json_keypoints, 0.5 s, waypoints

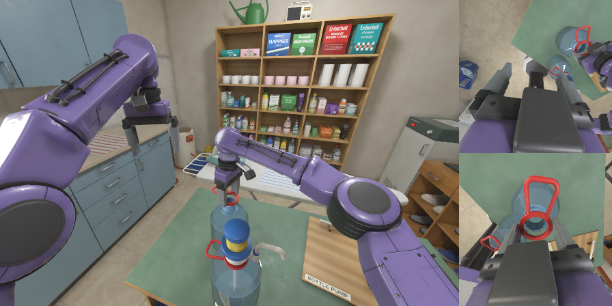R 602 -67 239, 0 0 -100, 74 -67 0, 66. L 574 132 449, 0 0 -100, 0 -100 0, 94. Base. Camera 141 -11 639, 89 -11 -44, -12 -99 0
{"right": {"points": [602.1, -67.3, 359.0, 569.9, -38.3, 239.1, 633.8, -96.2, 238.9]}, "left": {"points": [573.9, 132.2, 568.7, 573.9, 75.2, 448.7, 574.0, 189.2, 448.8]}, "base": [0.0, 0.0, 0.000]}

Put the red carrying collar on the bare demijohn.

{"right": {"points": [602.4, -67.3, 319.8, 574.8, -42.2, 199.9, 629.6, -91.9, 199.7]}, "base": [-0.1, 0.0, 0.000]}
